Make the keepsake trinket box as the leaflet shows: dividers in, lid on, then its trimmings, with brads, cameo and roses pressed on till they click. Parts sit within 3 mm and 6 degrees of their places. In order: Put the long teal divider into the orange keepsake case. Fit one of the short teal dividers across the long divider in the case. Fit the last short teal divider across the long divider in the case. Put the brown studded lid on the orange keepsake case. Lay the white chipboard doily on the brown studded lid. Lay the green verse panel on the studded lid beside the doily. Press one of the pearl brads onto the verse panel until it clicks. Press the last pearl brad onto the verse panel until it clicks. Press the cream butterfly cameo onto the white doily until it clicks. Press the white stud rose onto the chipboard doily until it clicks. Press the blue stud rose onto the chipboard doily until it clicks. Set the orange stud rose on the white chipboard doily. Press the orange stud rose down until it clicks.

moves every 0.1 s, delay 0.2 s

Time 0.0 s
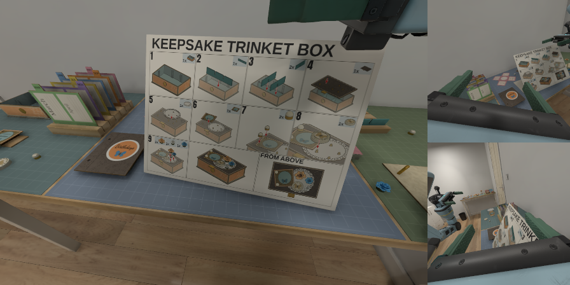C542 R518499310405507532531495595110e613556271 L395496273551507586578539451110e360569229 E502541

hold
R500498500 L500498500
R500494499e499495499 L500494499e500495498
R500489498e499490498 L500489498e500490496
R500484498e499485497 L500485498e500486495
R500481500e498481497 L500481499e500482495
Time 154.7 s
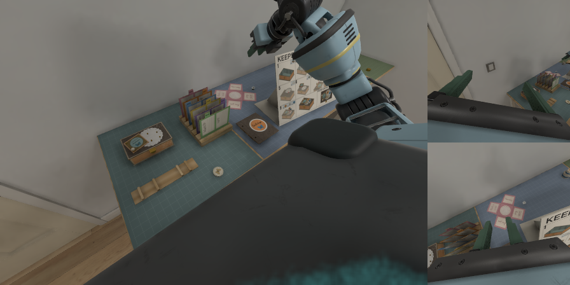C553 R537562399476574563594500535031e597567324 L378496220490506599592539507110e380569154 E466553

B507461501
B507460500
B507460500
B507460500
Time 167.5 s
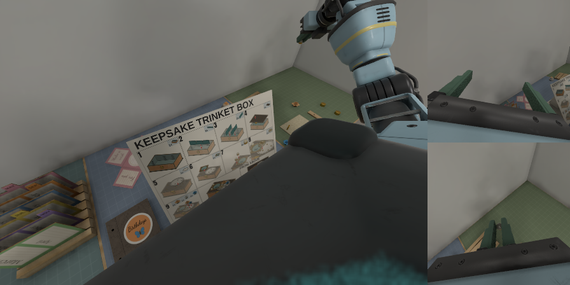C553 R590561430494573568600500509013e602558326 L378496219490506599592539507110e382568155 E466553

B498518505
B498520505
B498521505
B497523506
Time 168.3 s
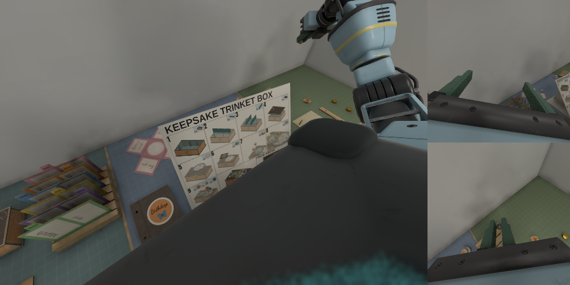C553 R590561430494573568600500509013e602558326 L378496219490506599592539507110e382568155 E466553

B496532508
B496533508
B497534508
B496535509
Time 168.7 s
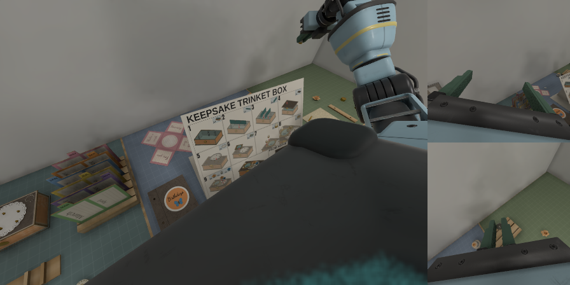C553 R590561430494573568600500509013e602558326 L378496219490506599592539507110e382568155 E466553

B496536509
B496537509
B496538509
B495539510
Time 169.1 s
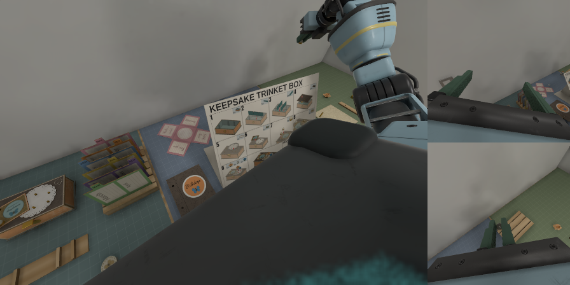C553 R590561430494573568600500509013e602558325 L378496219490506599592539507110e382568155 E466553

B495539510
B496540510
B496540510
B495540510
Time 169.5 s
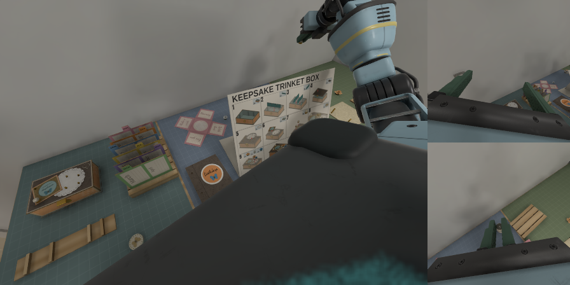C553 R590561430494573568600500509013e603558326 L378496219490506599592539507110e382568155 E466553

B495540510
B496541510
B496540510
B495540510
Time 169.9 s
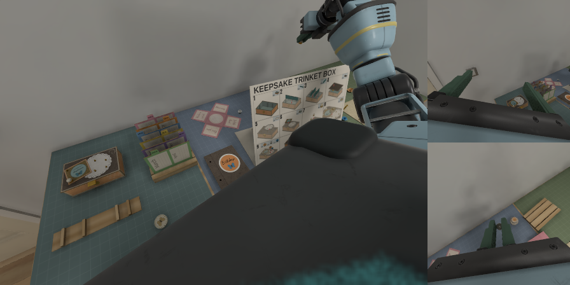C553 R590561430494573568600500509013e602558326 L378496219490506599592539507110e382568155 E466553

B495539510
B496539510
B496538509
B496538509
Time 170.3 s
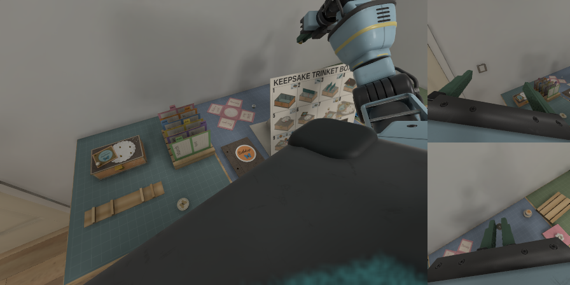C553 R590561430494573568600500509013e603558326 L378496219490506599592539507110e382568155 E466553

B496537509
B496536509
B496535509
B496533509
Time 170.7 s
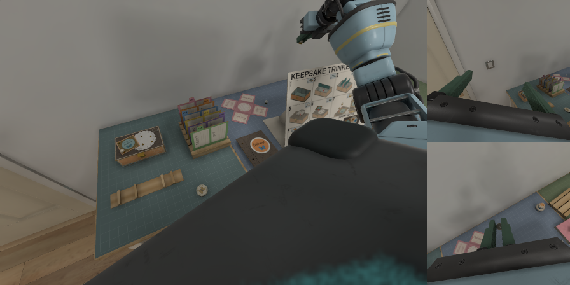C553 R590561430494573568600500509013e603558326 L378496219490506599592539507110e382568155 E466553

B496532508
B496531507
B497530507
B497528507
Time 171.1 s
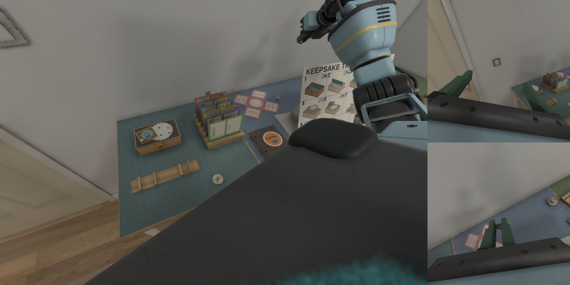C553 R590561430494573568600500509013e603558326 L378496219490506599592539507110e382568155 E466553

B497526507
B497524506
B498523506
B498521505
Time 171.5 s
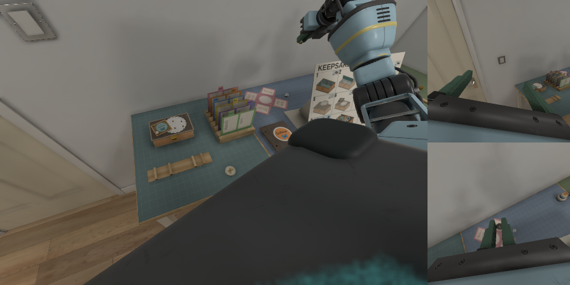C553 R590561430494573568600500509013e603558326 L378496219490506599592539507110e382568155 E466553

B498519505
B498517504
B498515504
B499512503
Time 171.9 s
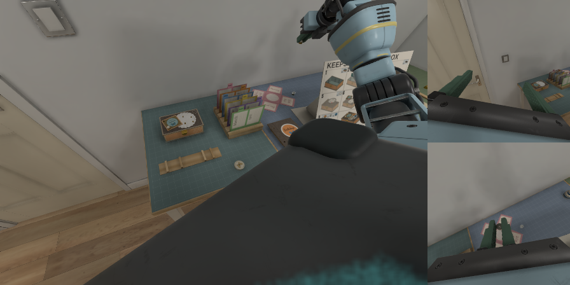C553 R590561430494573568600500509013e603558326 L378496219490506599592539507110e382568155 E466553

B499510503
B499509502
B499507501
B500504501
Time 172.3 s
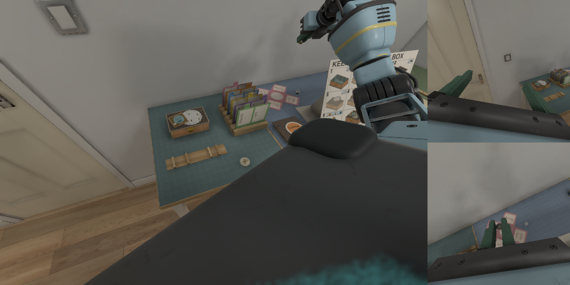C553 R590561430494573568600500509013e603558326 L378496219490506599592539507110e382568155 E466553

hold
hold
hold
hold
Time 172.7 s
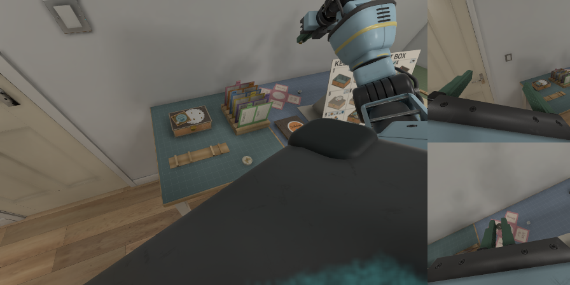C553 R590561430494573568600500509013e603558326 L378496219490506599592539507110e382568155 E466553

hold
hold
hold
R488500496500498500500
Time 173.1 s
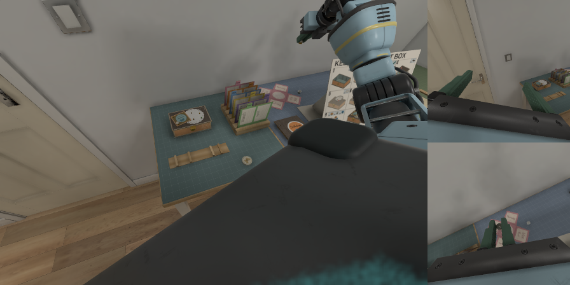C553 R590561430494573568600500509013e603558326 L378496219490506599592539507110e382568155 E466553

R474500490500496500500
R462500486500494500500
R456500484500493500500
R452500483500492500500
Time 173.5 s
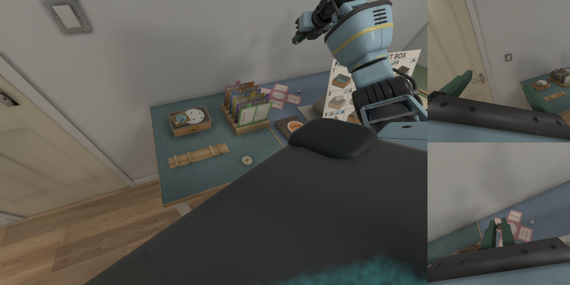C553 R582561427492573568599500513013e603559325 L378496219490506599592539507110e382568155 E466553

R450501482499492501500
R449501482499492501500e486511505
R449499482500492500500
R448500482500492500500
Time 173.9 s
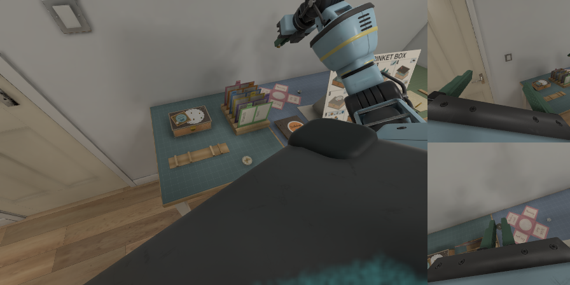C553 R561561419484573566597500524013e601563325 L378496219490506599592539507110e382568155 E466553

R449500481500492500500
R449500481500492500500
R450500482500492500500
R450503482500492500500
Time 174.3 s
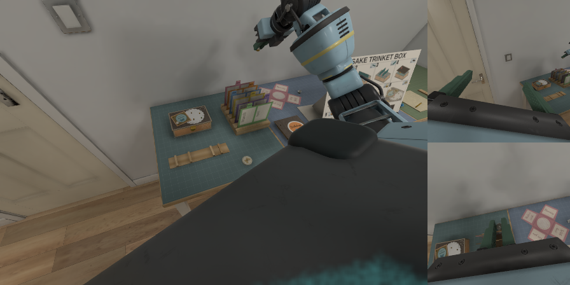C553 R539561411477573564594499535013e594567328 L378496219490506599592539507110e382568155 E466553

R450505481500492501500
R451509482500492501500e474511504
R453514482500492500500e474513503
R455520483500493500500
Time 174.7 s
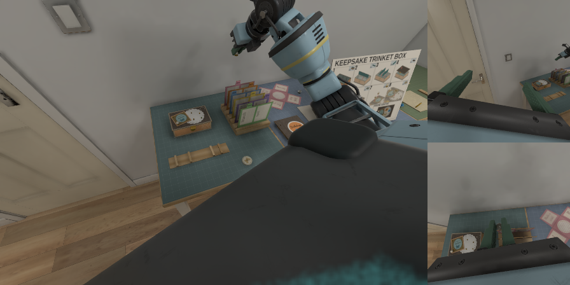C553 R517563403469573561589500546013e584569331 L378496219490506599592539507110e382568155 E466553

R457525484500493500500
R459528484500493500500
R460531484500494500500
R460532485500494500500
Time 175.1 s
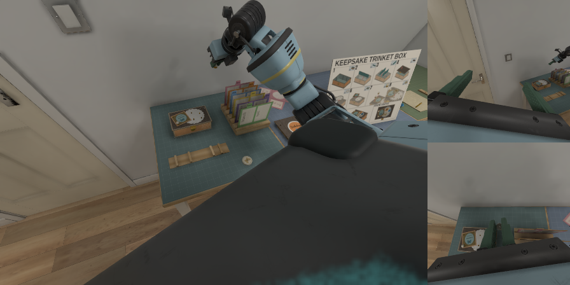C553 R498572395463573557583499555013e574575331 L378496219490506599592539507110e382568155 E466553

R460534485500494500500
R461533485500494500500
R462533485500493500500
R461533485500493501500
